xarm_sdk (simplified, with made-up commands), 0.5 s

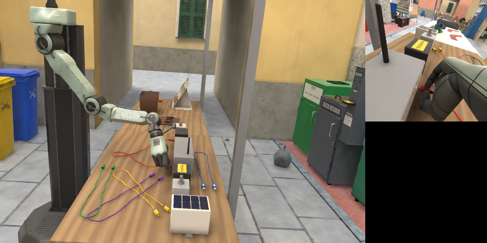R 375 678 34, 4 36 -93, 100 -7 2, 0, tips 23 42 128, 25 68 130, 8 54 75, -14 51 67. Base. Camera 1723 696 697, -96 3 -29, 1 100 7
arm.set_servo_cartesian([374.7, 677.8, 34.4, 178.9, -21.0, 86.6])
arm.set_gripper_position(3)
arm.move_thumb(22.6, 41.6, 128.1)
arm.move_index(24.6, 67.6, 130.4)
arm.move_middle(8.2, 54.5, 75.4)
arm.move_ring(-13.6, 51.5, 67.4)
base.move(0.0, 0.0, 0.0)

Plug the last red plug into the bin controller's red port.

arm.set_servo_cartesian([373.8, 695.0, 34.8, 179.0, -21.1, 84.7])
arm.set_gripper_position(0)
arm.move_thumb(26.6, 67.8, 112.2)
arm.move_index(30.5, 43.5, 114.4)
arm.move_middle(8.3, 54.5, 75.5)
arm.move_ring(-13.6, 51.4, 67.5)
base.move(0.1, 0.0, 0.0)
